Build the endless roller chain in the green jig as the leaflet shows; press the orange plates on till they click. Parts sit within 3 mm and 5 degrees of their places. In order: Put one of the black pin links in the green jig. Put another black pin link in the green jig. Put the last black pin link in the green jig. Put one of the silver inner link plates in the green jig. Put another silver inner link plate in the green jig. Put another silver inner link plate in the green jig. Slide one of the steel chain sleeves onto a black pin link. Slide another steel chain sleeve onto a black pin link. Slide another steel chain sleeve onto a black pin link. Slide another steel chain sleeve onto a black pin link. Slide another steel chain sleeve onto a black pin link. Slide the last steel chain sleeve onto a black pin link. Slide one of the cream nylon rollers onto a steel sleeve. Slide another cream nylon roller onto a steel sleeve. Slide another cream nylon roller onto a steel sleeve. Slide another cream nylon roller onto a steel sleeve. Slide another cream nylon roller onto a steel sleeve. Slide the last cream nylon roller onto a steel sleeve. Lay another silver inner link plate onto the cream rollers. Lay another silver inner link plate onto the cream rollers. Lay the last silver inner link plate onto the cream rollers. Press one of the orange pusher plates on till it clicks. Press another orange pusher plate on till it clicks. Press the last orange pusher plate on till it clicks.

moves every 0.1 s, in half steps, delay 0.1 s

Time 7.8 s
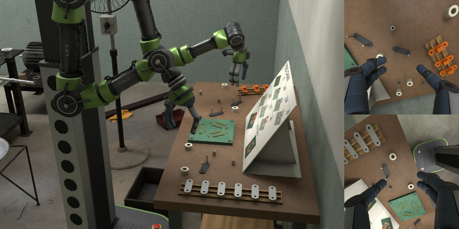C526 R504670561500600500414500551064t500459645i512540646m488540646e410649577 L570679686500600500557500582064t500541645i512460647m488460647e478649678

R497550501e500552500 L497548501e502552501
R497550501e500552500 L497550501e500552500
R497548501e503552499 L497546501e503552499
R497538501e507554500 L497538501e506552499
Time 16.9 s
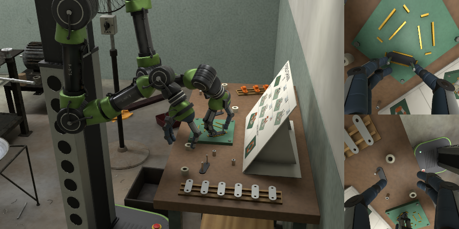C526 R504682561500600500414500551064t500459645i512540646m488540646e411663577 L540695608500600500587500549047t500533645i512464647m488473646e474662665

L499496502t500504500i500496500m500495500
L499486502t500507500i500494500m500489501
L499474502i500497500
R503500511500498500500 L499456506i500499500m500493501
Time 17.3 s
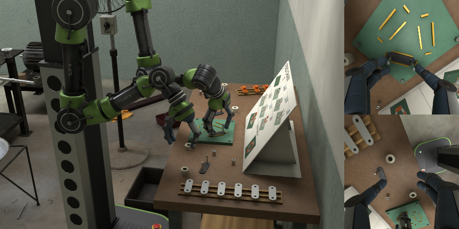C526 R504682561500600500414500551064t500459645i512540646m488540646e411663577 L540694608500600500587500549059t500539645i512459647m488465646e474662665

R508500524500496500500 L498446518500498500500
R517502548500490500500 L497450550500492500500m500498500
R527504574500486500500 L496464582500486500500t500496501i500504500m500504500
R535508598500480500500 L493480613500482500500t500488501i500512500m500512500
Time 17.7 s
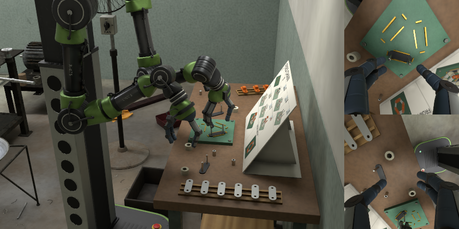C526 R506682565500600500412500548064t500459645i512540646m488540646e413663576 L540686612500600500586500552064t500541645i512459647m488460647e473662667

R542508614500476500500 L491488627500480500500t500488500i500512500m500512500
R544508622500474500500 L490494636502478501500t500489500i500512500m500511500
R546508623501472498500 L490496636502476501500i500506500m500506500
R546510623501470498500 L490498636502474501500t500498499i500502499m500501499
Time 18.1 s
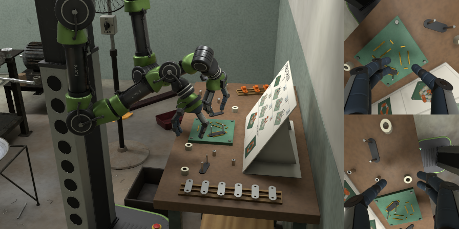C526 R513684584500600500407500536064t500459645i512540646m488540646e421663575 L539684634500600500579500562038t500528646i512472647m488473647e466663677

R546508623501468498500 L491498634500474500500t500495499i500504499m500504499
R546508623502468501500 L491498634500474500500t500499500i500502500m500501500
R546508623502468501500 L491496634501474498500
R546508623503468499500 L490496633503474499500
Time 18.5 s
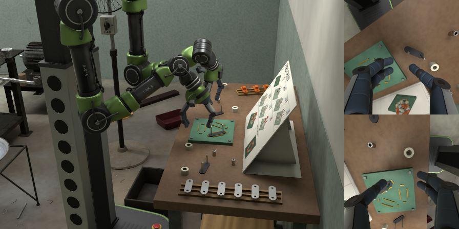C526 R521686605500600499402500518064t500459645i512540646m488540646e432663580 L538683657500600499568501573032t500524645i512475647m488476646e456663683

R544508622501468498500 L490496633503474499500t500501500
R545508620501468498500 L491498634503474499500
R545508620501468498500 L491498634503474499500
R545508620503470499500 L491498634503474499500
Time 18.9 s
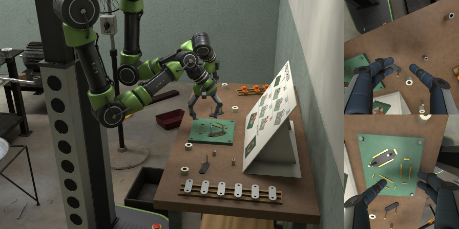C526 R530687627500600499400500499064t500459645i512540646m488540646e443661587 L537683680500600499556501583033t500526646i512475647m488475647e449662682

R545508620503470499500 L491496634502476501500
R544508618503472499500 L491496631503478499500
R541508611501476498500 L492496625503480499500
R535506595501480498500 L493496609503482499500
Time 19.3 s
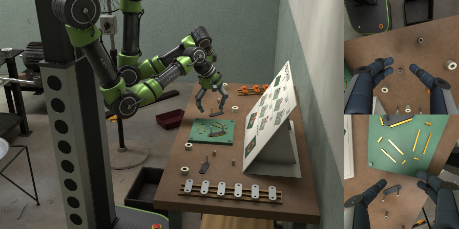C526 R538689647499600500402499481064t500459645i512540646m488540646e454656598 L535683703500600499544501590033t500526645i512475647m488475647e450663677

R527504578501484498500 L494496588501486498500
R518502554 L495498561500490500500
R512500534501494498500 L496498540
R505500515 L497498519
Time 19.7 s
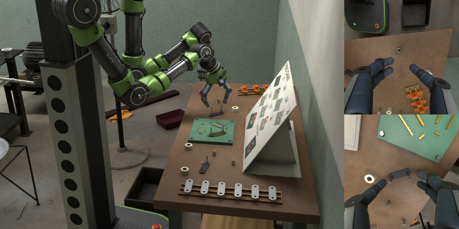C526 R543690661500600500404500473064t500459645i512540646m488540646e459652604 L535683718500600499536501593033t500526645i512475647m488475647e455663676

R500498504500498500500 L497498508503500499500
L497498501
hold
hold
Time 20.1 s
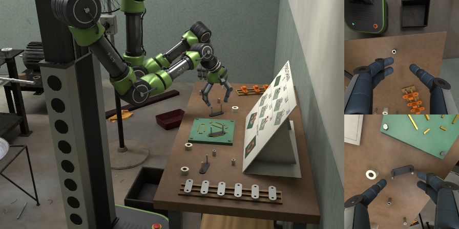C526 R543690662500600499404500472064t500459645i512540646m488540646e460652605 L535682720500600500536500593033t500526645i512475647m488475647e455663676

hold
hold
L498498496
hold
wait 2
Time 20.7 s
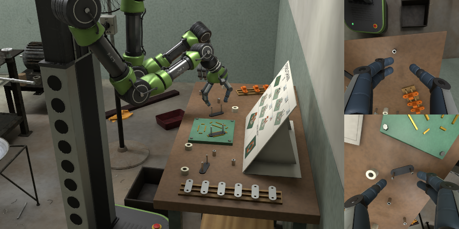C526 R543690662500600500404500472064t500459645i512540646m488540646e460652604 L535682719500600500536500593033t500526645i512475647m488475647e455663676

hold
R496508502503498499500
R493518503503496499500
R494532501
R496538500500496500500
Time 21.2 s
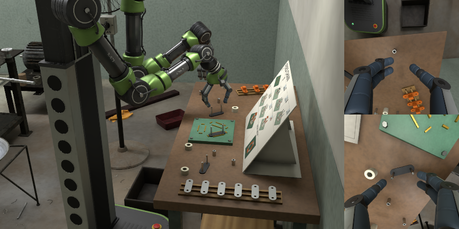C526 R543693662500600501405500470064t500459645i512540646m488540646e459652604 L535682719500600500536500593033t500526645i512475647m488475647e455663676

R496534500
R496524500t500504500i500496500m500496500
Rt500511500i500489500m500489500
R498504499500502500500t500504500i500497500m500497500
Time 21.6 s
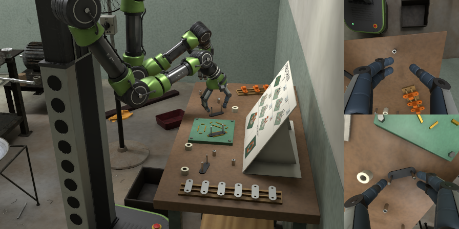C526 R543698662500600500405500469057t500463645i512537647m488537647e459653603 L535682719500600500536500593033t500526645i512475647m488475647e455663676

Rt500502500i500498500m500498500
Ri500499500m500499500
R498498499500502500500t500505500i500496500m500496500
Rt500508499i500494499m500494499
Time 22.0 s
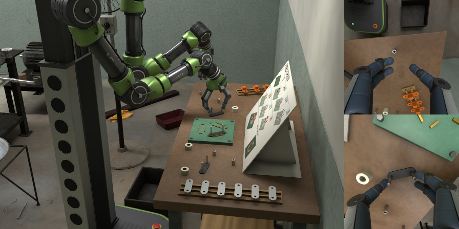C526 R543698662500600500405500470052t500465645i512535647m488533647e459652604 L535682719500600500536500593033t500526645i512475647m488475647e455663676

Ri500494499
Ri500492499m500496499
Rt500506499m500497500
Ri500491499
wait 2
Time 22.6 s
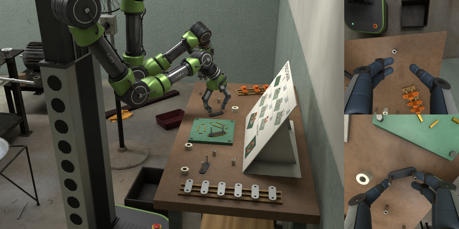C526 R543698662500600500404500471047t500468645i512535647m488527646e459652604 L535682719500600500536500593033t500526645i512475647m488475647e455663676

R497488498
R497474498501504498500
R497452489501518498500
R498436477501534498500
R498434454500554500500
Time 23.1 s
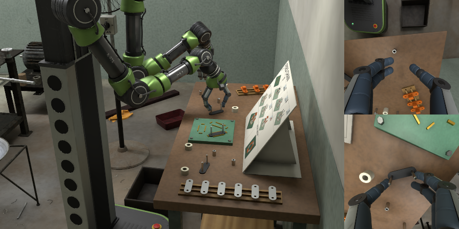C526 R543693661500600501403500476046t500468645i512535647m488527646e459652604 L535682719500600500536500593033t500526645i512475647m488475647e455663676

R499444433500570500500
R500460417499578502500
R501472411497582501500
R501480408497582501500
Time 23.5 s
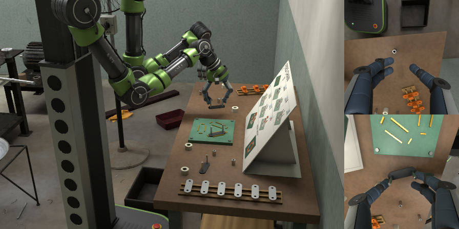C526 R543684651500600501401500515046t500468645i512535647m488527646e459653602 L535682719500600500536500593033t500526645i512475647m488475647e455663676

R501484408498582499500
R499488415498574499500
R498492423500564500500
R498506442499550502500
